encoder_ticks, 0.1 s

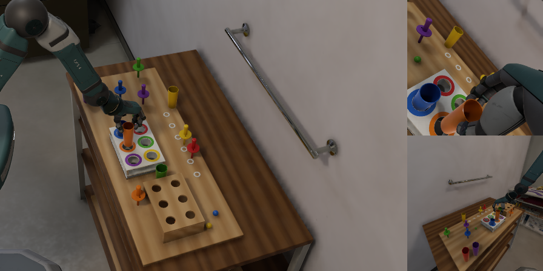R joints -29 31 127 -15 0, 480 249 957, 0 0 -100, 88 48 0, 30, tips 15 23 125, 24 68 125, 6 69 125. Torso joints 724. Base. Camera 488 -1052 2302, 13 68 -72, 99 -7 10
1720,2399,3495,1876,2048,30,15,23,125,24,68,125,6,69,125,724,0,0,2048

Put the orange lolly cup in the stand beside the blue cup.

1721,2414,3495,1859,2063,15,16,34,123,23,62,124,6,65,123,724,0,0,2048
